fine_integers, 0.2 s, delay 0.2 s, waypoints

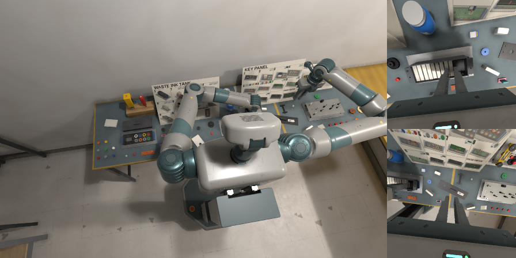R 414 -518 262, 0 0 -100, 0 -100 0, 16. L 390 -237 67, 0 -2 -100, 0 -100 2, 16. Base. Camera -93 177 1265, 38 -5 -92, -16 -99 -1
41445,-51798,26160,-31389,48,33,1583,38990,-23740,6650,31176,-48,-27,1556,0,0,0

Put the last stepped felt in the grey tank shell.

41425,-51800,26125,-31446,59,49,1583,36467,-21892,9060,30754,5196,4,1556,-40,10,4
